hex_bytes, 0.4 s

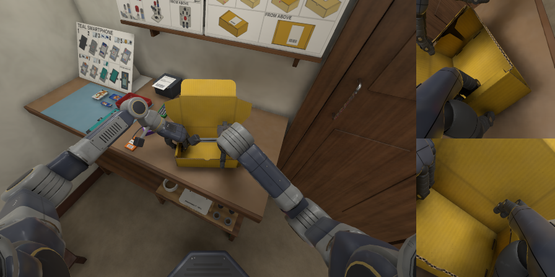R 52 513 381, 0 100 6, 2 -6 100, 96, tips 16 -33 109, 21 127 110, 4 129 109, -13 129 106, -30 124 85. L -116 561 414, 1 100 7, -100 1 3, 3, tips 16 -42 121, 21 -59 124, 4 -60 123, -13 -60 121, -27 -61 108. Base. Head 0 50. Camera 586, 0 77 64, 100 0 0

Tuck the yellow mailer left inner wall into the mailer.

5E38218337C980081C0008008008007F38047FD800800800800800800800800800800800800800800800FFF800800800800800800800800800800800800800800800800800800800800
